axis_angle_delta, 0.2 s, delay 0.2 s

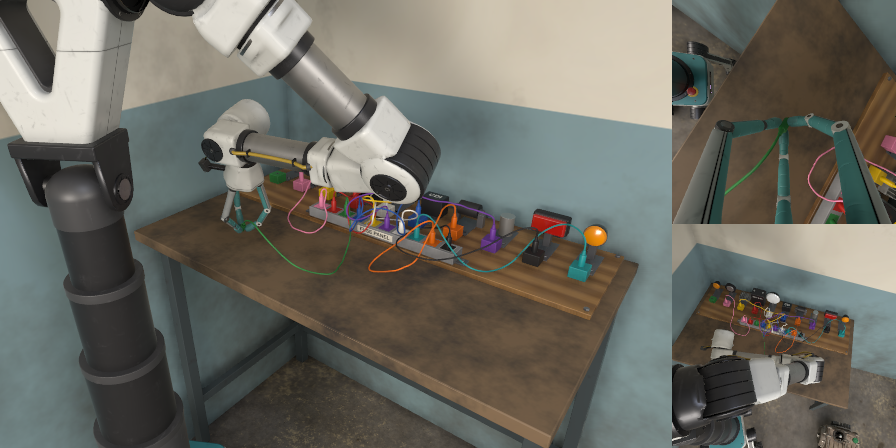R 372 -114 56, 31 20 -93, 87 -45 19, 9, tips 0 -10 198, 11 6 198, -9 5 198. Base. Camera -655 -488 608, 88 13 -46, 14 -99 -1

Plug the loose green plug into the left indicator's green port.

position: 3.2 0.9 2.4; rotation: -0.38 -0.14 0.91 17.1; gripper: 0.6; thumb: 0.0 1.5 -0.6; index: -1.9 -1.1 -0.9; middle: 2.0 -1.2 -0.9
base: 0.0 0.0 0.0
